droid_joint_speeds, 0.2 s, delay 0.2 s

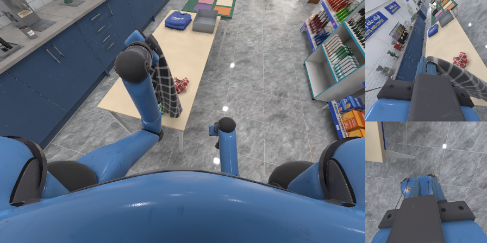R joints -4 -12 130 -1 -106 4, 384 -195 141, 21 0 -98, 0 -100 0, 30. L joints -19 35 143 -18 -102 -53, 569 123 593, 97 -1 -24, -20 -59 -79, 6. Torso joints 743. Base. Head 0 62. Camera 95 1 850, 47 0 -88, 0 -100 0

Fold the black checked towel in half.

[0.00, -0.01, 0.01, 0.00, 0.00, 0.00, 0.68, -0.01, 0.00, 0.02, -0.01, -0.01, -0.01, 0.96, 0.000, 0.010, -0.242, 0.51, 0.00, 0.00]
